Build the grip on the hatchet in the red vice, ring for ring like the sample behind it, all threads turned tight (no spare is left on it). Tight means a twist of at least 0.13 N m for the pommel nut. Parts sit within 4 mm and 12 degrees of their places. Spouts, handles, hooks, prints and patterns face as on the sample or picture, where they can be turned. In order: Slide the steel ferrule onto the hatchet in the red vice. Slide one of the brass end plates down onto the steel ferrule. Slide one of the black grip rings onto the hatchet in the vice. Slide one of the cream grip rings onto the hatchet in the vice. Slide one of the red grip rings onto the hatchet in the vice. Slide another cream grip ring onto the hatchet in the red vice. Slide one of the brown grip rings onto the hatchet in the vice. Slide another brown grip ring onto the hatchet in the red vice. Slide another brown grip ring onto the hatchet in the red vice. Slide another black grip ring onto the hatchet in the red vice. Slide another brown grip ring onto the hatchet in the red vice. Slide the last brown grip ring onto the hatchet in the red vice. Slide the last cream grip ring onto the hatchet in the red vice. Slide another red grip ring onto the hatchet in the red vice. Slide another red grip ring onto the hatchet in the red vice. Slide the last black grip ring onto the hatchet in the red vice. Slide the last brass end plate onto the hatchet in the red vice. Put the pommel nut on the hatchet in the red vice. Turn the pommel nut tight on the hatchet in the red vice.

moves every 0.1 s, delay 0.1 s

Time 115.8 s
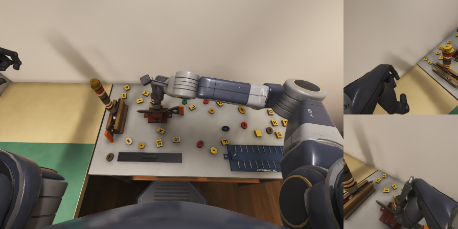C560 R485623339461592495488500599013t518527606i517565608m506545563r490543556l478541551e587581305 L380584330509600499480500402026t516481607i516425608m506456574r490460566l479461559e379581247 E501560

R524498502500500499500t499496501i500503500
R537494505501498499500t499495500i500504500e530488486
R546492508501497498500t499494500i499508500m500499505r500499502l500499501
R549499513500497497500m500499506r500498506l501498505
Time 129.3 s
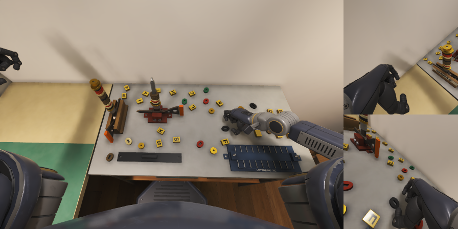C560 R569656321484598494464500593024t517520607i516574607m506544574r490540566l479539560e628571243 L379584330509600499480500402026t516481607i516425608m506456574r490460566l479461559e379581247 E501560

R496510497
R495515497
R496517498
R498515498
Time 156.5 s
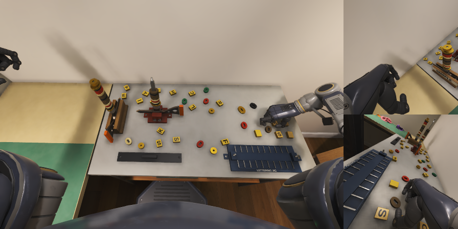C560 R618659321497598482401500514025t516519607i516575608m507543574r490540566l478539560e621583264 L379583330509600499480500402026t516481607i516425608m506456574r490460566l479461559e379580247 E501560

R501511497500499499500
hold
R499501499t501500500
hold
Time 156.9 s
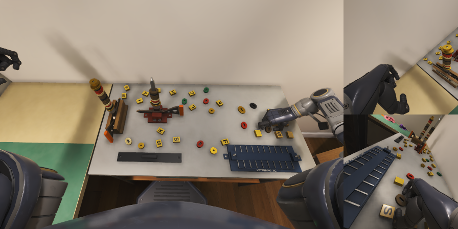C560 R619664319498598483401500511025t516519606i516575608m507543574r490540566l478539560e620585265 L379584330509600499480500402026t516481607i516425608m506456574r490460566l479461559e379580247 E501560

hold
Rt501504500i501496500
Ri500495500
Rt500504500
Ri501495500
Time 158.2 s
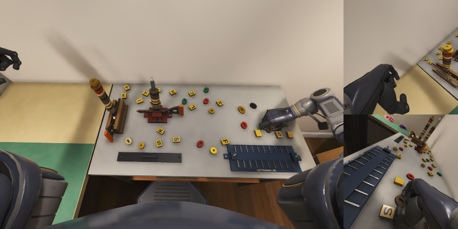C560 R619664319499599483401501511014t517525606i518564608m507543574r490540566l479539559e620585265 L379584330509600499480500402026t516481607i516425608m506456574r490460566l479461559e379580247 E501560

R500499499t501509496i502489495m500500497r500500497l501500497
R500494499t500510496m500500497r500500497
R499487499t500508497i501490496m500500497r500500497l500500498
R497476500500503501500t500504498i500493497m500500497r500500497l500500498
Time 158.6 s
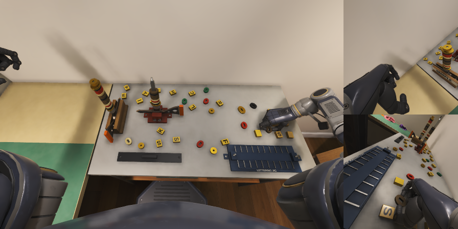C560 R618663319498598483401500511012t517527606i518565608m507543569r490540562l479539556e620585264 L379584330509600498480500402026t516481607i516425608m506456574r490460566l479461559e379580247 E501560

R492468500500505501500t500503498m500500497l500500498e510486485
R478467502500508500500m500500497r500501497l500501498e511486480
R464469505500511500500m500500497l500501498e508491478
R456471507500512500500m500501498e505495481
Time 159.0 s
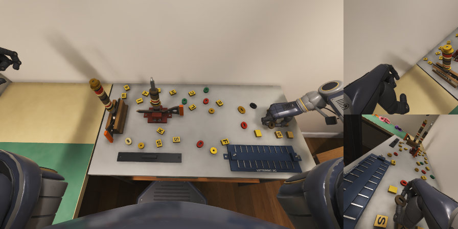C560 R613651320497598483402500519012t517527607i517565608m507543566r490540559l479540553e624580257 L379583330509600499480500402026t516481607i516425608m506456574r490460566l479461559e378580247 E501560

R454473506500511500500r500501499l500501499e504495486
R453475506500511501500m500501499e503495490
R453475506500512501500t500504498m500501499l500501499e503494494
R454475507500512501500t500505497i501491496r499501499e502494498
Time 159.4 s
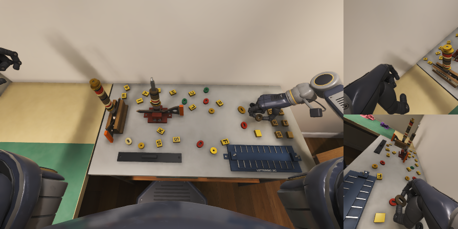C560 R593640323494598484406500535013t517527607i517565608m507544564r490541557l478541552e626578251 L379584330509600498480500402026t516481607i516425608m506456574r490460566l479461559e379581247 E501560

R454475506500512501500t501506497e502492502
R454475506500512500500t500505498r499501499e502488507
R454475506500512500500t500504498i501492497r500501499e501486513
R454475507501511501500t499503498i501493497e500484517
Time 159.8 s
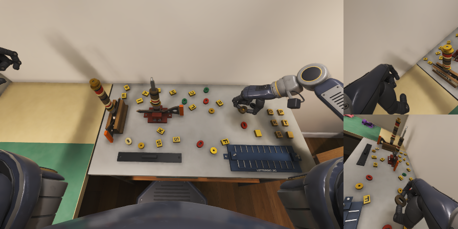C560 R573628327492598485414501552013t517527607i517565608m507545563r490542556l478542551e627573251 L379584330509600498480500402026t516481607i516425608m506456574r490460566l479461559e379580247 E501560

R454475506501511501500t500503498
R454474506500512501500
R454474506500512501500
R454475506500512500500e491471534
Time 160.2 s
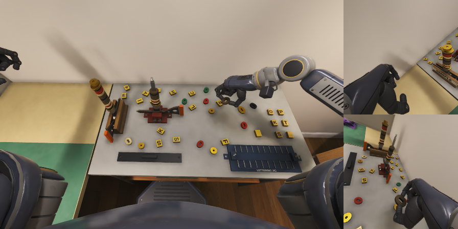C560 R552617330489599487424500566013t517527607i517565608m507545563r490543556l478542551e627565260 L379584330509600498480500402026t516481607i516425608m506456574r490460566l479461559e379581247 E501560

R454475506500512500500e487467537
R454475506500512501500e480467539
R454475506500512501500
R454475506500512501500
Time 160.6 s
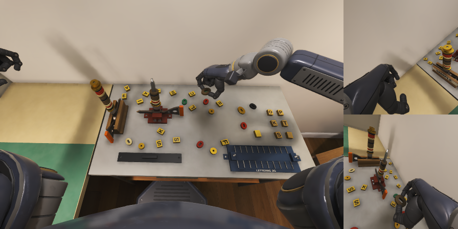C560 R532607334487599489437500578013t517527607i517565608m507545563r490543556l478542551e621551276 L379584330509600498480500402026t516481607i516425608m506456574r490460566l479461559e379581247 E501560

R454474506500512501500
R454476506500513500500e461472536
R453479506500513500500e456473534
R452486506500512501500e453482532
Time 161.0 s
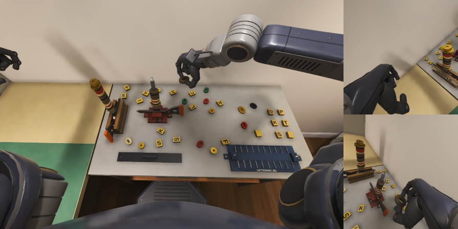C560 R511596337485599492452500588013t517527607i517565608m507545563r490543556l478542551e606539293 L379583330509600498480500402026t516481607i516425608m506456574r490460566l479461559e379580247 E501560

R454493506500511501500e453488528
R466499505500508500500
R480501502501505500500
R492501500
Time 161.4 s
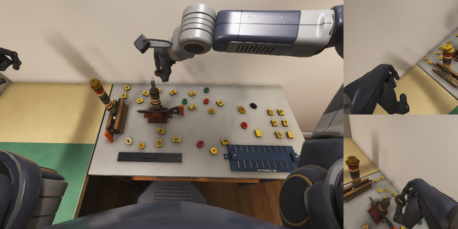C560 R492592340484599494466500594013t517527607i517565608m507545563r490543556l478542551e587533305 L380584330509600498480500402026t516481607i516425608m506456574r490460566l479461559e379581247 E501560

R498500500500501501500
hold
hold
hold
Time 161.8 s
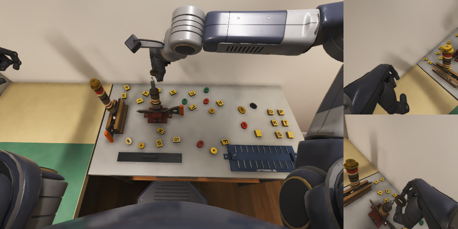C560 R489593341483598494469500595013t517527607i517565608m507545563r490543556l478542551e584533307 L380584330509600499480500402026t516481607i516425608m506456574r490460566l479461559e379581247 E501560

hold
hold
R502499498
hold
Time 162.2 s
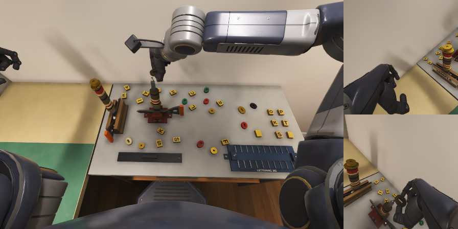C560 R489593340483598494469500595013t517527607i517565608m507545563r490543556l478542551e584533306 L380584330509600498480500402026t516481607i516425608m506456574r490460566l479461559e379581247 E501560

hold
Rt499503499
hold
R500500498
R497501498500502500500
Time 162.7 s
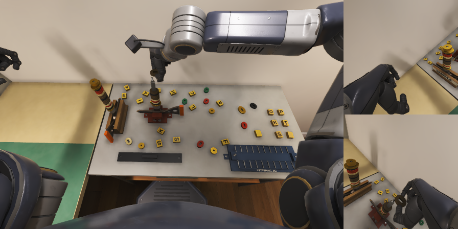C560 R489592340483598494469500595013t517527607i517565608m507545563r490543556l478542551e584533306 L380584330509600498480500402026t516481607i516425608m506456574r490460566l479461559e379581247 E501560

R493503497500503500500
R493504497501503500500
R495504498501503500500
R498504498500502500500
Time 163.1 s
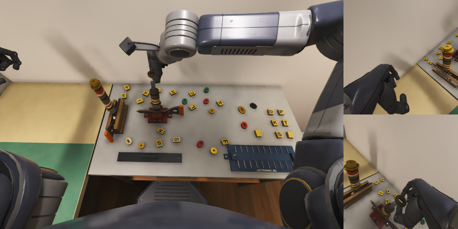C560 R486594340483598495472500596013t517527607i517565608m507545563r490543556l478542551e581533308 L380584330509600498480500402026t516481607i516425608m506456574r490460566l479461559e379581247 E501560

R500504498
R501506498500501500500
R501508499
R501508499e499501501
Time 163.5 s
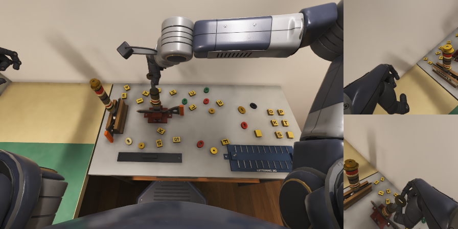C560 R485596339483598496474500597013t517527607i517565608m507545563r490543556l478542551e579534309 L380584330509600498480500402026t516481607i516425608m506456574r490460566l479461559e379580247 E501560

R501509499
R501510499500500502500
R501512499499500504500
R503519499498500507500t500503498
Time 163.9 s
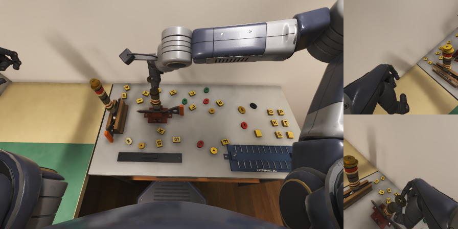C560 R485600340482598496474499597013t517527607i517565608m507545563r490543556l478542551e580536309 L380584330509600499480500402026t516481607i516425608m506456574r490460566l479461559e379581247 E501560

R503528499497500510500t499504499i501492498
R504534500496500508500t500505500e513525500
R501525501498500506500t501506498i502490496e508520500
R501513499500500503500t501506497i501492496e505513500
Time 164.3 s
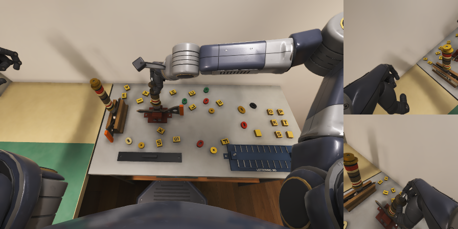C560 R485609340470595492474500597012t517528607i517565608m507545563r490543556l478542551e584545310 L379584330509600498480500402026t516481607i516425608m506456574r490460566l479461559e379581247 E501560

R501507499t500507496i501491496e502506500
R501503499i501492497
Rt500503498i501495498
Rt500504498i501494498
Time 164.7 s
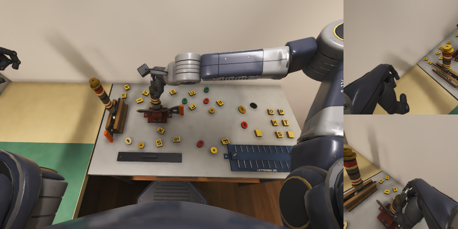C560 R485613340468594492474500597012t518528606i518564608m507545563r490543556l478542551e585548309 L379583330509600499480500402026t516481607i516425608m506456574r490460566l479461559e379580247 E501560

Rt500503498
Ri501495498
R502500500t500501499i500498499
R504500501t500499500i500501500
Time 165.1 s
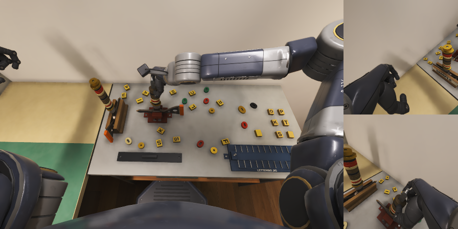C560 R485613339468594492474500597012t518528606i517565608m507545563r490543556l478542551e586548309 L380583330509600499480500402026t516481607i516425608m506456574r490460566l479461559e379580247 E501560

R512499503t500498500i500502500
R521498505500502500500t499496501i500503500
R528494505500507500500t499495501i500504500
R529491501500512499500t499494500i499507500m500499505r500498504l500499504e515491491
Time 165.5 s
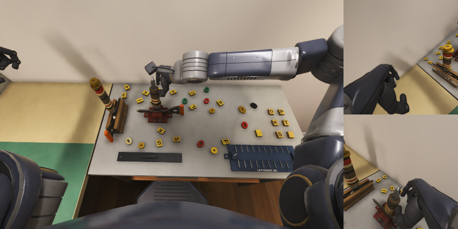C560 R491612341468594492477500597017t518524607i517568608m507545563r490543556l478542551e590547307 L380583330509600498480500402026t516481607i516425608m506456574r490460566l479461559e379580247 E501560

R519495493500515498500t499496499m500499506r500499504l500499503e502492498
R507503485500517498500m500500506r500498507l501498506e490500506
R499508480500517499500m500500506l500500503e480506511
R495509478500517499500m500499505r500500504l500500503e475507513
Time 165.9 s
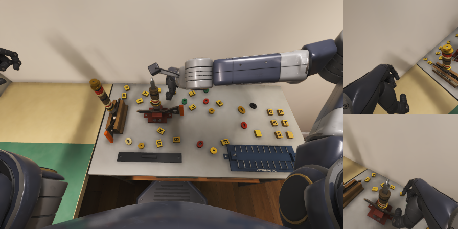C560 R498613338469595500500500600024t517520606i516574608m507544569r490541561l478540556e592546306 L379584330509600499480500402026t516481607i516425608m506456574r490460566l479461559e379581247 E501560

R494511477500517498500m500499504r500500502l500500502e467509515
R493512476500518498500r500500502e464512516
R490512476500518499500e456514514
R485515475499517498500r500500502l501500501e450518512
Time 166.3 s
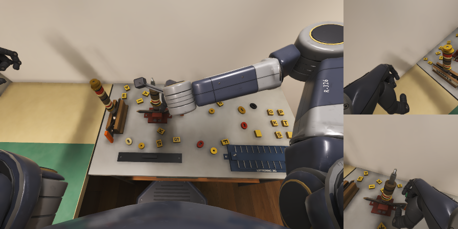C560 R495618328472596508526500596024t517520606i516574608m507543574r490541565l478540558e579551312 L380584330509600498480500402026t516481607i516425608m506456574r490460566l479461559e379581247 E501560

R477518475499517498500e442521509 Le500500502
R471521474499517498500e437523504
R467524475499515497500l500499501e436526497
R463524477498512497500e441526491
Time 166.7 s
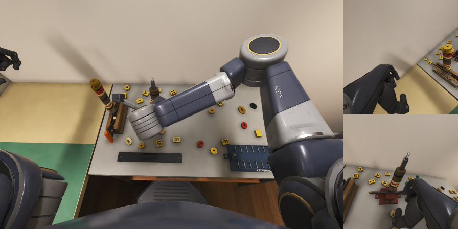C560 R484626318477597513550500586024t517520606i516574608m507543574r490541566l479540559e554559316 L380584330509600498480500402026t516481607i516425608m506456574r490460566l479461559e379581247 E501560

R461524479498510498500e445522486
R462524480499510498500e448520481
R463526481499511498500e450521476
R465529482498512499500e453521472
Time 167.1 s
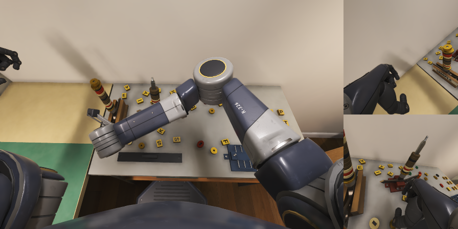C560 R467637309484598514564499577024t517520606i516574608m507543574r490541566l478539560e529570310 L380584330509600498480500402026t516481607i516425608m506456574r490460566l479461559e379581247 E501560

R470533485498513499500e462521471
R478535489498513499500e468520471
R489528493499510500500
R497517498500506500500
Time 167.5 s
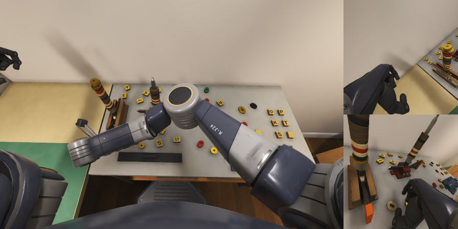C560 R455652304489598514578500563024t517520606i516574608m507543574r490541566l478539560e511579298 L380584330509600498480500402026t516481607i516425608m506456574r490460566l479461559e380580247 E501560

R500508500500503500500
hold
R501500499
hold
hold
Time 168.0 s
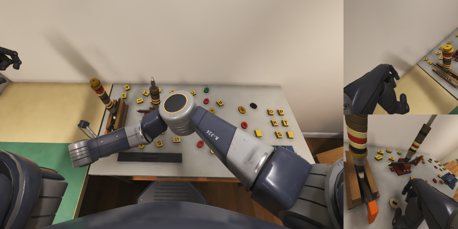C560 R455655303490598514580500560024t517520606i516574608m507543574r490541566l478539560e509581294 L380583330509600498480500402026t516481607i516425608m506456574r490460566l479461559e379580247 E501560

R501499499500501500500
hold
hold
R500504501
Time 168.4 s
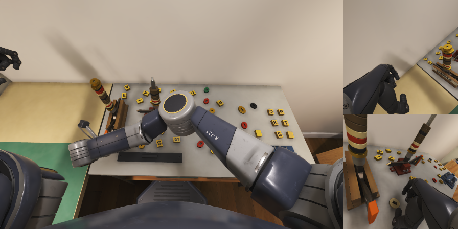C560 R455655303490599514581500559024t517520606i516574608m507543574r490541566l478539560e509582294 L380583330509600498480500402026t516481607i516425608m506456574r490460566l479461559e379580247 E501560

R499510502
R498515502
R498517502
R499514500
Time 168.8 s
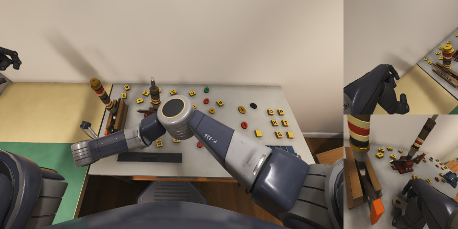C560 R454661305490599514581499559024t517520606i516574608m507543574r490541566l478539560e508584292 L380583330509600498480500402026t516481607i516425608m506456574r490460566l479461559e379580247 E501560

R501509499
R501505499
hold
hold
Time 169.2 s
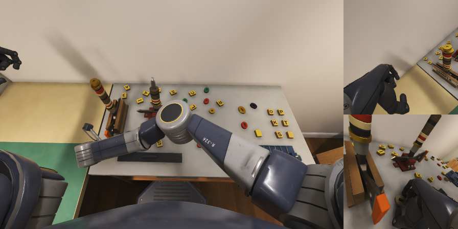C560 R453664305490598514581499559024t517520606i516574608m507543574r490541566l478539560e507586290 L380583330509600499480500402026t516481607i516425608m506456574r490460566l479461559e379581247 E501560

hold
Rt500504500i500495500
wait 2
Rt501504500i501495500
Ri501495500
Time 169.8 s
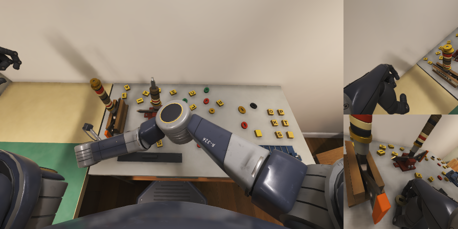C560 R453664305490598514581500559019t517522606i517569608m507543574r490541566l478539560e507586290 L380584330509600499480500402026t516481607i516425608m506456574r490460566l479461559e379581247 E501560

Ri500495500
Rt500503500i500495500
Rt500501501i499500500
Rt500502499i501497498r500500499l501500499
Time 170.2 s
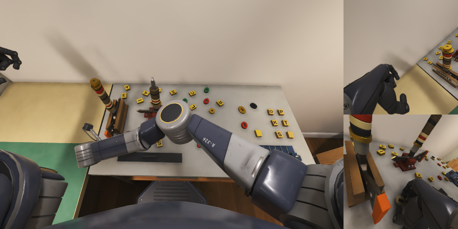C560 R453664305490598514581500559014t517525606i518564608m507543574r490541566l478539560e507586290 L380583330509600499480500402026t516481607i516425608m506456574r490460566l479461559e379581247 E501560

Rt500506498i501494497m500500497r500500497l501500497
Rt500509497i502490496
Rt500508498m500500497r500500497l501500497
R502497500t500509497i502488495m500500497r500500497l501501497
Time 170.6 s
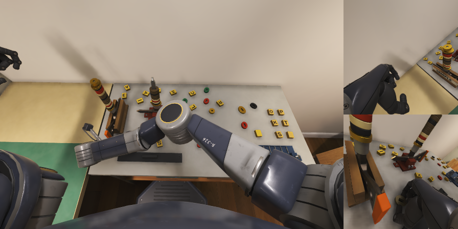C560 R453664305490599514581500559012t518527606i518564608m507543572r490540564l479539557e507586290 L380583330509600499480500402026t516481607i516425608m506456574r490460566l479461559e379580247 E501560

R502492500m500500497
R501482500500498500500t500507497i502490496m500500497r500500497l500500498e501489507
R502473499500495501500t499504498i501493497m500500497r500500497l500500498e504484513
R507466499500491500500t500503498i501494497m500500497l500500498
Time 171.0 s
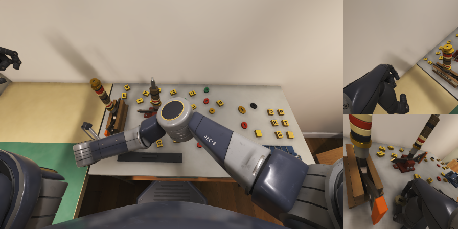C560 R453661305490599514580500560012t518527607i518564608m507543568r490540561l479540554e508584292 L380584330509600498480500402026t516481607i516425608m506456574r490460566l479461559e379580247 E501560

R515462500500487500500m500500497r500501497l500501498
R519462501500484500500i501493497
R521464501500482500500t499504498i501492497m500501498l500501499e526477524
R521465502500482500500t499505497i501491496r499501499l500501499e527473522
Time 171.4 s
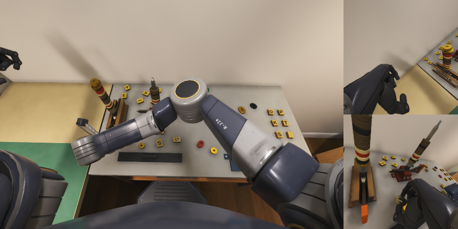C560 R459645305487598512567500574012t518528607i518565608m507543565r490541558l479540552e517576303 L380584330509600499480500402026t516481607i516425608m506456574r490460566l479461559e380581247 E501560

R522465502500483500500t499506497i502490495
R522463504500483499500t500507497i502489495m500501499r500501499l500501499
R523460508500483499500t500508496i502488494r500501499
R522458513500485500500e540468514
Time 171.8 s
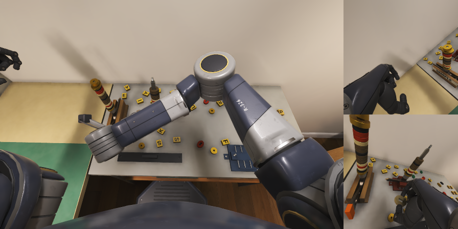C560 R468629306484598508545500589012t518528607i517565608m507545563r490542557l478541551e531565312 L380584330509600499480500402026t516481607i516425608m506456574r490460566l479461559e379581247 E501560

R521457517500487500500r500501499e540466509
R519457521500490500500t500507497i502489495
R517458524500492500500t499504498i501492497
R516460527500494500500t499502498i501493497e536477499
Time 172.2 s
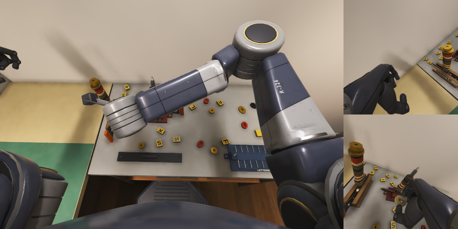C560 R477610314483598505526500597012t518528607i517565608m507545563r490543556l478542551e549551316 L380583330509600499480500402026t516481607i516425608m506456574r490460566l479461559e379580247 E501560

R516462529500494500500
R517469533500493500500
R520481537500491500500
R519491533500491500500e534501494
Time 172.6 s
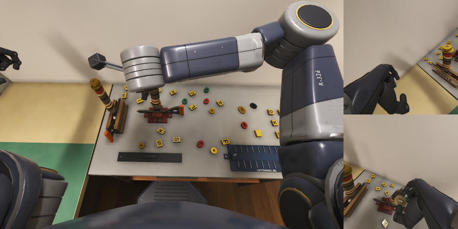C560 R484594327483599503516500599013t517527606i517565609m507545563r490543556l478542550e565543315 L380584330509600499480500402026t516481607i516425608m506456574r490460566l479461559e379581247 E501560

R514498522500493500500t499503498e522501495
R507500512501496500500e511500497
R503501505e505501499
hold
